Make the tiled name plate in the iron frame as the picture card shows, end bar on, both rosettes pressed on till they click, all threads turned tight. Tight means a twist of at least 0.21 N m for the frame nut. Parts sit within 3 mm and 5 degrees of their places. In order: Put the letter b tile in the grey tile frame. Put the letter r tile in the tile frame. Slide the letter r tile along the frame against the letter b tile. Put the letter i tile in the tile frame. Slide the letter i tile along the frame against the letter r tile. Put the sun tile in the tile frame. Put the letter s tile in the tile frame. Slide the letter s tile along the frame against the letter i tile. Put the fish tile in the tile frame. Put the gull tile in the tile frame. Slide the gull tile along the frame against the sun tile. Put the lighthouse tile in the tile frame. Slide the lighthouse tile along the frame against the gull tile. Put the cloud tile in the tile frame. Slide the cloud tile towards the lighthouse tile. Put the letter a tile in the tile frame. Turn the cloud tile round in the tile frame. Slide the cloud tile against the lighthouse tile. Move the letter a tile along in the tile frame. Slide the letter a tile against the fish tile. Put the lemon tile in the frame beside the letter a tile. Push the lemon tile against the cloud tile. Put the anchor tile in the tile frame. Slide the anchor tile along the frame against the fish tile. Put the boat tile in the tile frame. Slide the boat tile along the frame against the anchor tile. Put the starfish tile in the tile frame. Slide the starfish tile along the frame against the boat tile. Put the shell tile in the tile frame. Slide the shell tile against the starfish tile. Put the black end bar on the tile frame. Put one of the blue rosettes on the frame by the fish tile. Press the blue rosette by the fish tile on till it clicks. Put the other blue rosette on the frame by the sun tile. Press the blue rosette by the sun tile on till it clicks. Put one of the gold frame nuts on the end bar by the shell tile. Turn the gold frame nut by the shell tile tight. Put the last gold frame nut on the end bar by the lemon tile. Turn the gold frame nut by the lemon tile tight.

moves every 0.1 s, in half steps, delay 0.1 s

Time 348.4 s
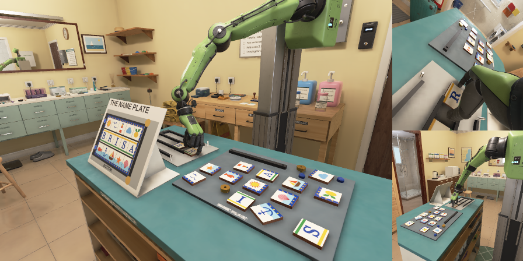C519 R494586443479598506565518426042t515508624i515586626m506543574r490540566e526480475

R496508498502500500500
hold
hold
hold
hold
R488506510500500502500
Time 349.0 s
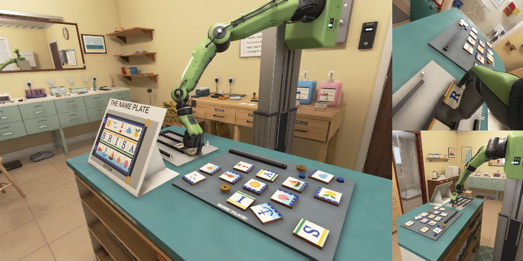C519 R493586443479598506565519426042t515508624i515586626m506543574r490540566e526481475

R477506525498500502500i501499499
R461506543496500506500
R451506553494502508500
R447506559492502510500
R451506557490502510500i500500501
